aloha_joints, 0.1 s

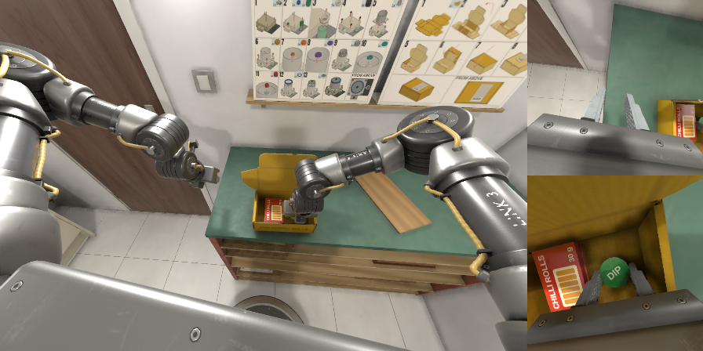R joints 92 2 -121 108 -61 -25 5, 483 -42 20, 29 5 -96, 15 -99 0, 47. L joints 109 41 -126 134 -61 -36 -3, 506 279 138, 51 0 -86, 0 -100 1, 35. Torso joints 795. Base. Camera 142 15 629, 64 12 -76, 19 -98 0
[1.905, 0.716, -2.196, 2.339, -1.072, -0.633, -0.058, 0.31, 1.611, 0.033, -2.118, 1.881, -1.062, -0.429, 0.091, 0.43, 0.795, 0.000, 0.000, 0.000]

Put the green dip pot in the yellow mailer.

[1.905, 0.716, -2.196, 2.339, -1.072, -0.633, -0.058, 0.31, 1.612, 0.034, -2.117, 1.882, -1.062, -0.429, 0.092, 0.56, 0.795, 0.000, 0.000, 0.000]
